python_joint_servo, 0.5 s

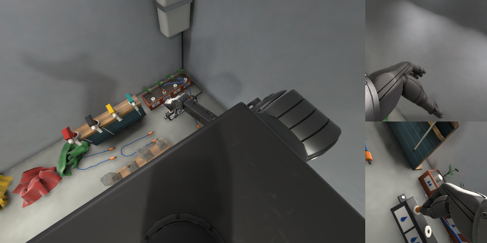R joints 3 17 -15 86 21 -48 -17, 483 -195 72, 5 -10 -99, 90 44 0, 0, tips 6 36 104, 16 33 102, 6 37 55, -8 35 50, -18 34 45. L joints 47 95 -6 143 61 -67 139, 429 282 711, 77 -56 -30, -60 -80 -3, 81, tips 13 10 103, 18 -89 104, 3 -89 105, -11 -90 102, -24 -88 86. Torso joints 916. Base. Head -34 66. Camera 96 -31 783, 34 -23 -91, -56 -83 0
right.servo_j([0.051, 0.288, -0.260, 1.502, 0.363, -0.832, -0.290])
right.gripper.move(0.000)
right.move_thumb(0.006, 0.036, 0.104)
right.move_index(0.016, 0.033, 0.102)
right.move_middle(0.006, 0.037, 0.055)
right.move_ring(-0.008, 0.035, 0.050)
right.move_little(-0.018, 0.034, 0.045)
left.servo_j([0.818, 1.655, -0.108, 2.495, 1.060, -1.175, 2.421])
left.gripper.move(0.081)
left.move_thumb(0.013, 0.010, 0.103)
left.move_index(0.018, -0.089, 0.104)
left.move_middle(0.003, -0.089, 0.105)
left.move_ring(-0.011, -0.090, 0.102)
left.move_little(-0.024, -0.088, 0.086)
torso.move(0.916)
base.move(0.000, 0.000, 0.000)
head.move(-0.593, 1.148)

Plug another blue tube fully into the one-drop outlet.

right.servo_j([0.050, 0.295, -0.258, 1.533, 0.367, -0.861, -0.281])
right.move_thumb(0.013, 0.038, 0.103)
right.move_index(0.015, 0.039, 0.103)
right.move_middle(0.006, 0.037, 0.058)
right.move_ring(-0.008, 0.035, 0.051)
right.move_little(-0.017, 0.034, 0.046)
left.servo_j([0.819, 1.656, -0.108, 2.494, 1.062, -1.174, 2.420])
